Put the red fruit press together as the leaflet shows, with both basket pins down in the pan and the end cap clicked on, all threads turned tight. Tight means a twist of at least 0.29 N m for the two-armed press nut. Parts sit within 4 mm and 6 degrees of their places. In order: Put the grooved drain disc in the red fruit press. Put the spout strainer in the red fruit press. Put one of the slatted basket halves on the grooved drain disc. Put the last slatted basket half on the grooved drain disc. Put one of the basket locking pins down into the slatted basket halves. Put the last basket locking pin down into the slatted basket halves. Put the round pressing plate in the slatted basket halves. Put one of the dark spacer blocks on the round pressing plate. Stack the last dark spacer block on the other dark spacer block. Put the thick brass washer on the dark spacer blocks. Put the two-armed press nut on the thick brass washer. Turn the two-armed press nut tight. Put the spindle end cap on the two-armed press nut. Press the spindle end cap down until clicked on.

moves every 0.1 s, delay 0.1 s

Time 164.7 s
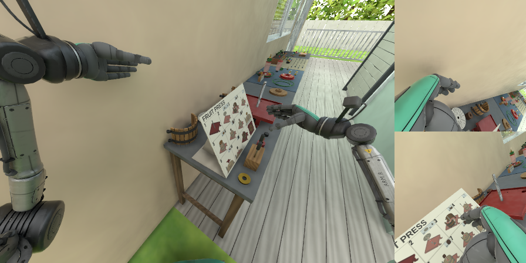C541 R567567351414540530527487595096t515488623i521606624m504606625r487607622l472604602e600587236 L459516343580523555559486420096t515512623i521394624m504394625r487393622l472396602e408578268

hold
R500496500e505493498 L500497499e504499501
R500489499e511481495 L500489499e510494501
R500480499e515468493 L500480498e515486500
R500473499501500500500e515461494 L500473498501500500500e517480500
R501470499e514460495 L500471498e517477502
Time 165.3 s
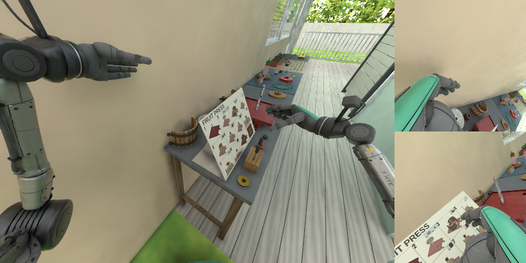C540 R566566352414540530527487595096t515488623i521606624m504606625r487607622l472604602e603585236 L459516344580523555559486420096t515512623i521394624m504394625r487393622l472396602e412581270

R500474499e511464496 L500474500e514478501
R500478501e507468497 L500478501e512479499
R499482501e506470497 L500481502e512481497
R500483501e506470497 L500483501e513483496
R500488500499500500500e504472496 L500488501499500500500e514487493
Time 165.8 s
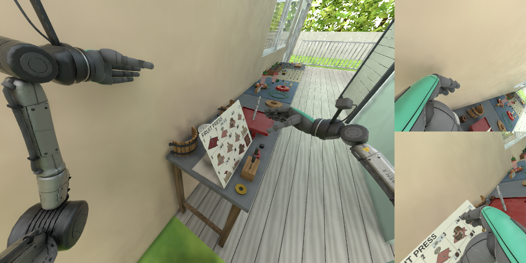C538 R566566356414540530527486595096t515488623i521606624m504606625r487607622l472604602e609580238 L459516348580523555559487420096t515512623i521394624m504394625r487393622l472396602e419583274

Re503482497 L500496501e513494495
hold
hold
hold
hold
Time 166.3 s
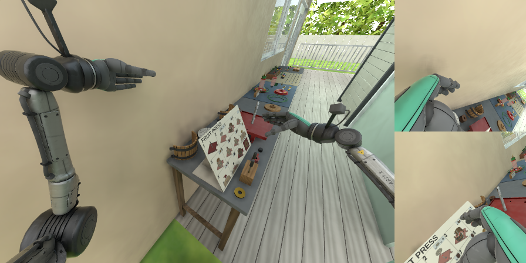C537 R566569358414540530527487595096t515488623i521606624m504606625r487607622l472604602e610577239 L459519350580523555559486420096t515512623i521394624m504394625r487393622l472396602e423585273

hold
R500499499m500497500
Ri498500500m500480498r500487501l500497502
Ri496500500m500453483r500460494l502476507
Ri495500500m502445459r502440468l506444494
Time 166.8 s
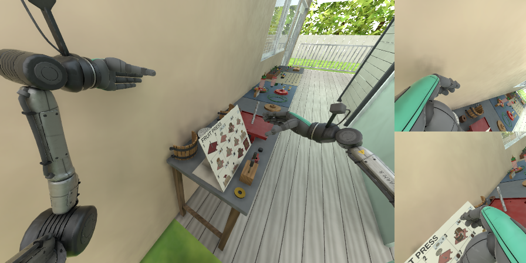C537 R566569358414541530527487595095t515488623i520606624m504592624r487597622l472602604e610577239 L459519350580523555559486420096t515512623i521394624m504394625r487393622l472396602e423584273

Rm503463455r503451451l507440465
Ri498500500m502486469r503478455l504464454
Rl501493468
Rm500499496l500501487
Rr500500498l500501496
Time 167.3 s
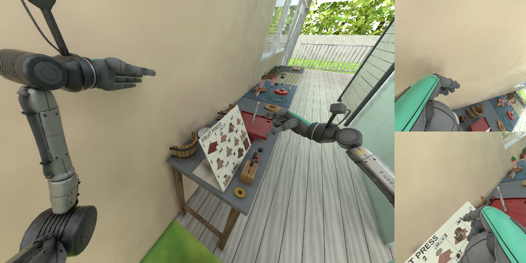C537 R566569358414541530527487595071t515488623i515605624m506543575r490540568l478539564e610577239 L459519350580523555559486420096t515512623i521394624m504394625r487393622l472396602e423584273

Rr500500498l501500497 Lm500503500
Li498500500m500520498r500513502l500503502
Li496500500m500547483r501546492l502524507
Li495500500m502555459r502560468l506556494
Lm503537455r502548450l507560465
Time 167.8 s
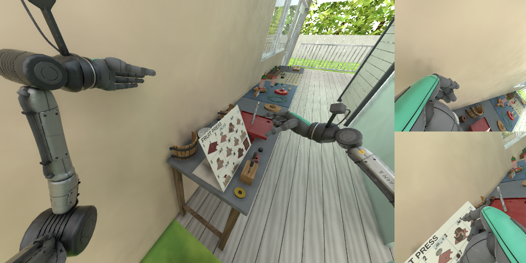C537 R566569358414541530527487595071t515488623i515606624m506543574r490540566l479539560e610577239 L459519350580523555559486420084t515512623i518395624m504432615r488428619l473413609e423584273

Li498500500m502514469r502519457l504536454
Lr501503477l501507468
Lr500500492l500499487
Lm500500499
R500499500500500501500 Lr500500498l501500498
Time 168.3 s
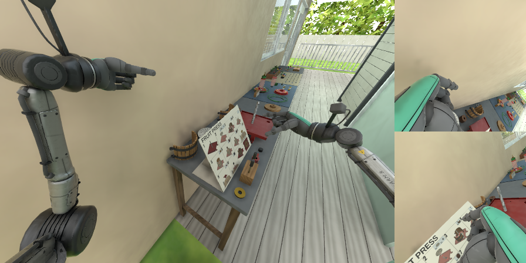C537 R566569358414541530527487595071t515488623i515606624m506543574r490540566l479539560e610577239 L459519350580523555559486420072t515512623i515395624m506457575r490460568l478461562e423584273

R498498499499500503500 Ll501500498
R495496499498500506500e501499500
R492494498497499511500e501499499 Ll500500499
R491491498496500515500e501500499
R493485498496501520500e500500498
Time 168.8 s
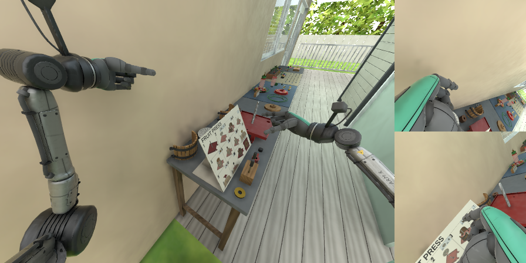C537 R564567357409531528528493596071t515488623i515606624m506543574r490540566l479539560e610577239 L459519350580523555559486420072t515512623i515394624m506457575r490460566l479461560e423584273

R497478500497502524500e501499497
R504470502499505527500e502498496
R512465504499507531500e503497495
R520462505498509535500e503497495
R529462507497510539500e503496494
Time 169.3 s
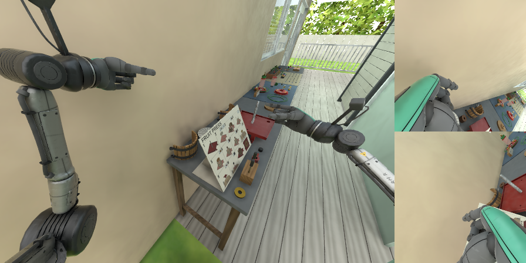C537 R565552358407489535534511593071t515488623i515606624m506543574r490540566l479539560e611576237 L459519350580523555559486420072t515512623i515394624m506457575r490460566l479461560e423584274

R536465507496512542500e503496494
R544469507495513545500e504495493
R551477506494513548500e504495493
R557488505492514551500e504495493
R561501504490515553500
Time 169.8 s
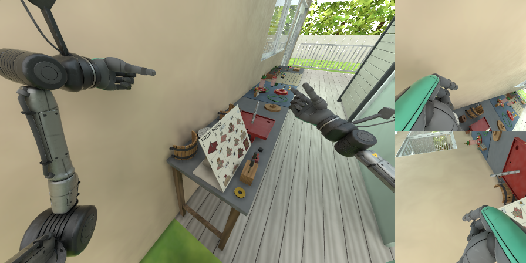C537 R589535362448435555531546583071t515488623i515606624m506543574r490540566l479539560e613573234 L459519350580523555559486420072t515512623i515394624m506457575r490460566l479461560e423584274

R562514502488516554500
R560529499486518554500
R554543493484519555500
R545555487482520555500
R534560482481520553500
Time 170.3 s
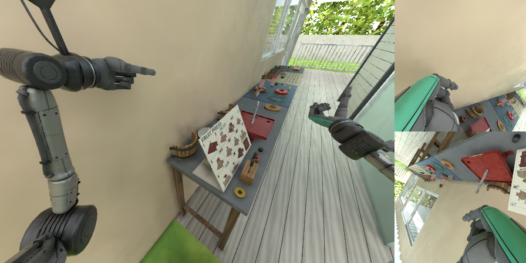C537 R621548362534442574492577564071t515488623i515606624m506543574r490540566l479539560e616569230 L459519350580523555559486420072t515512623i515394624m506457575r490460566l479461560e423584274

R524553480483518550500e505490497
R515538481488514547500e507484499
R508522485492512545500e509480499
R500513487494511544500e509480500
R492507488494511543500e508480501
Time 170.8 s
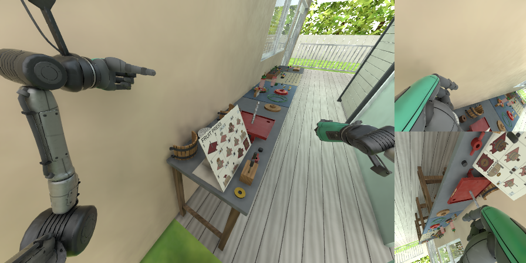C537 R632572353575509566445563555071t515488623i515606624m506543574r490540566l479539560e618564228 L459519350580523555559486420072t515512623i515394624m506457575r490460566l479461560e423584273

R486504488493510542500e507481502
R485504487492513543500e506483503
R490509482489519547500e504489502
R496511476486526551500e501496503
R497508473483528552500e500499503
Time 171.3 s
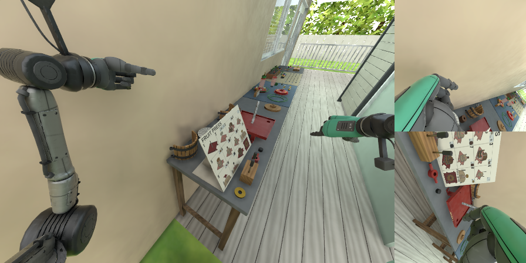C537 R626578344557571541428519567071t515488623i515606624m506543574r490540566l479539560e622555229 L459519350580523555559486420072t515512623i515394624m506457575r490460566l479461560e423584274

R494503473482527550500e500500503
R490495476482524546500
R488489478483521542500
R488484481485517537500
R490483483486514533500
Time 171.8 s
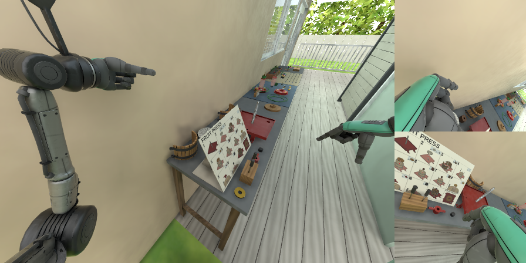C537 R620578330492600502458495591071t515488623i515606624m506543574r490540566l479539560e621556230 L459519350580523555559486420072t515512623i515394624m506457575r490460566l479461560e423584273

R492482485487511529500
R493482487489508524500
R495484490491505519500
R496487493493504514500e501496500
R498491495495502509500
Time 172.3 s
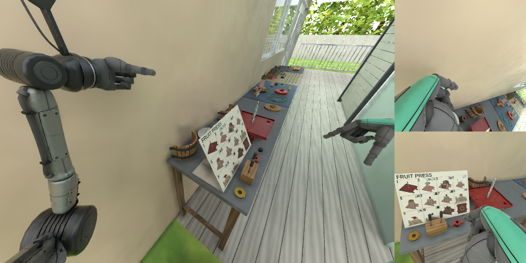C537 R614569323450586488475499597071t515488623i515606624m506543574r490540566l479539560e621557232 L459519350580523555559486420072t515512623i515394624m506457575r490460566l479461560e423584274

R499495497498501505500
hold
hold
hold
B500499501
B500496504
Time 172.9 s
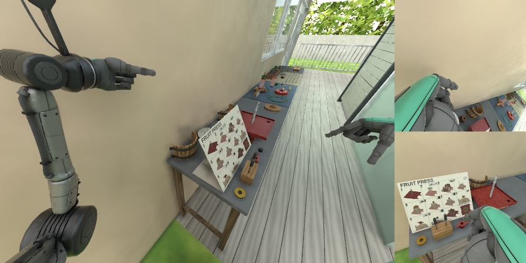C537 R614567322444582487476500597071t515488623i515606624m506543574r490540566l479539560e621556231 L459519350580523555559486420072t515512623i515394624m506457575r490460566l479461560e423584273

B499492508
B499489512
B498485515
B498481519
B498477523
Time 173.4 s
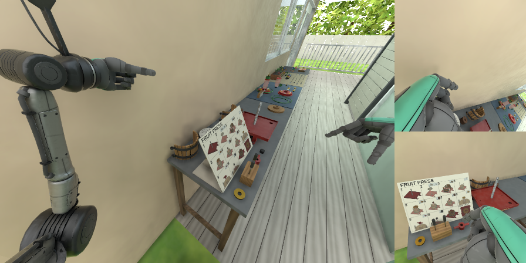C537 R614567322444582487476500597071t515488623i515606624m506543574r490540566l479539560e621556231 L459519350580523555559486420072t515512623i515394624m506457575r490460566l479461560e423584274

B498475527
B498471530
B497468534
B497465537
B497462540
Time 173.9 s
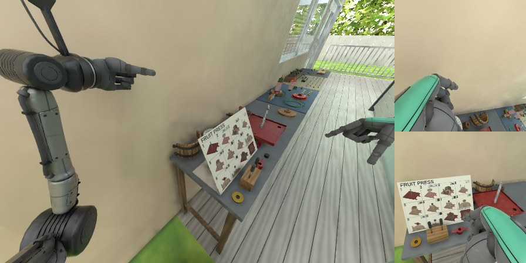C537 R614567322444582487476500597071t515488623i515606624m506543574r490540566l479539560e620556230 L459519350580523555559486420072t515512623i515394624m506457575r490460566l479461560e422584275

R500500499 B498459543
B497456546
B497454548
B497451550
B497450552
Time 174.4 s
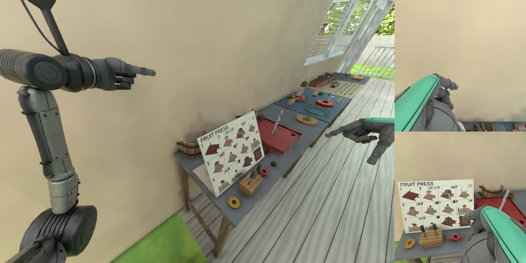C537 R613567322444582487476500597071t515488623i515606624m506543574r490540566l479539560e619556229 L459519350580523555559486420072t515512623i515394624m506457575r490460566l479461560e422584275

B497448554
B497447556
B497445557
B496444558
B497442559
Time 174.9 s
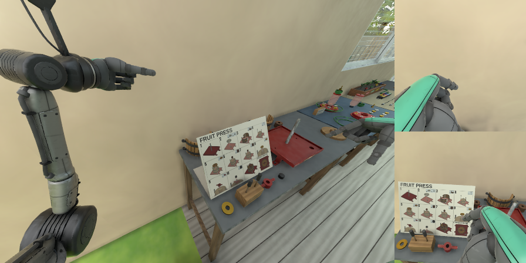C537 R613567322444582487476500597071t515488623i515606624m506543574r490540566l479539560e619556229 L459519350580523555559486420072t515512623i515394624m506457575r490460566l479461560e421584275

B497442561
B497442561
B496442561
B497442560
B497442560
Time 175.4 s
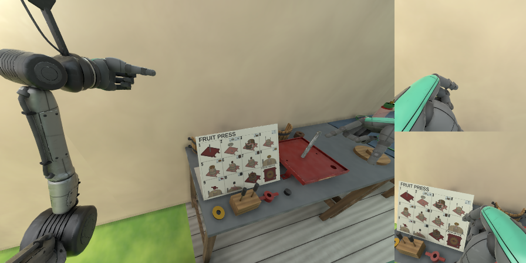C537 R613567322444582487476500597071t515488623i515606624m506543574r490540566l479539560e618556229 L459519350580523555559486420072t515512623i515394624m506457575r490460566l479461560e421584275

B497443559
B497444559
B497445558
B497446556
B496447554
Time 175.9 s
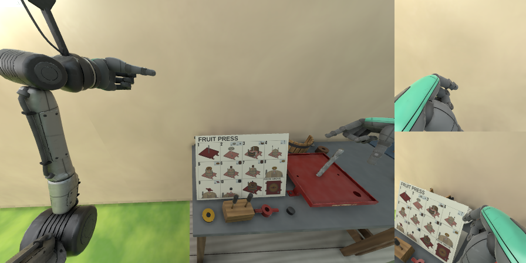C537 R613567322444582487476500597071t515488623i515606624m506543574r490540566l479539560e618556229 L459519350580523555559486420072t515512623i515394624m506457575r490460566l479461560e421584275

B497449553
B497451551
B497454548
B497456546
B497459543
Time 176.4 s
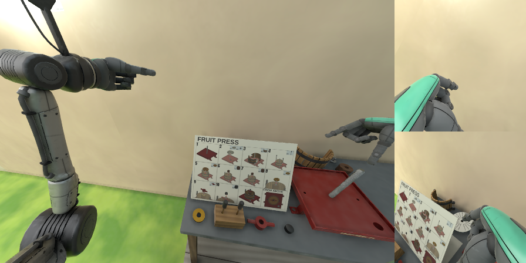C537 R613567322444582487476500597071t515488623i515606624m506543574r490540566l479539560e619556230 L459519350580523555559486420072t515512623i515394624m506457575r490460566l479461560e421584275

B497461541
B497464537
B498467534
B498471531
B498474528
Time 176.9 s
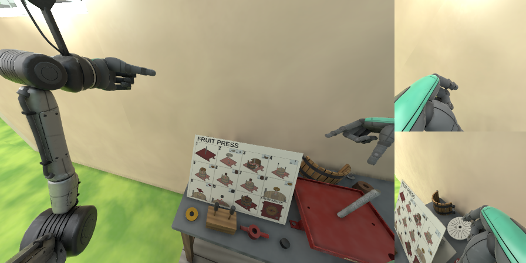C537 R613567322444582487476500597071t515488623i515606624m506543574r490540566l479539560e619556230 L459519350580523555559486420072t515512623i515394624m506457575r490460566l479461560e422584274

B498477524
B498480520
B498484516
B498488512
B499492508
